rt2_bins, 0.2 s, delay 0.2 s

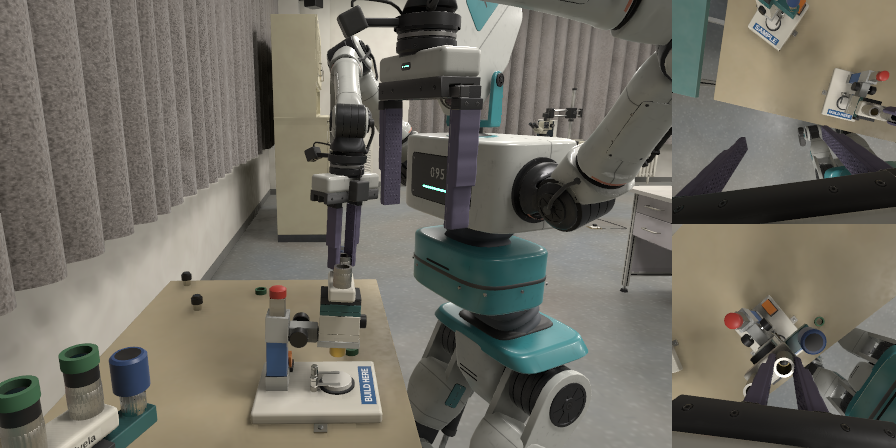R 360 6 1006, 5 -2 -100, -94 -33 -4, 30. L 400 330 1178, 0 0 -100, 0 -100 0, 128. Base. Camera 694 785 1284, -37 -90 -24, -92 38 0

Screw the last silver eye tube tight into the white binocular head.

0 128 128 128 126 129 186 165 128 128 128 128 128 128 0 128 128 128
